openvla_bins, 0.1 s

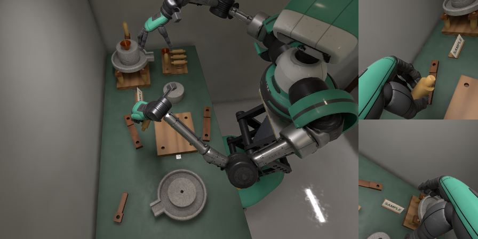R -98 -311 902, 1 56 83, -100 6 -3, 96, tips 15 -12 123, 21 106 124, 4 106 125, -13 107 122, -28 104 102. L -127 -11 886, 8 40 91, 86 43 -27, 23, tips 15 -29 123, 22 -68 125, 4 -68 125, -13 -63 122, -28 -66 109. Base. Camera 976, 0 -56 -83

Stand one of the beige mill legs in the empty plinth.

128 128 128 128 128 128 255 128 128 128 128 128 128 128 128 128 128 128 128 128 128 128 128 128 128 128 128 128 22 128 128 128 128 128 128 128 128 128 128 128 128 128 128 128 132 129 134
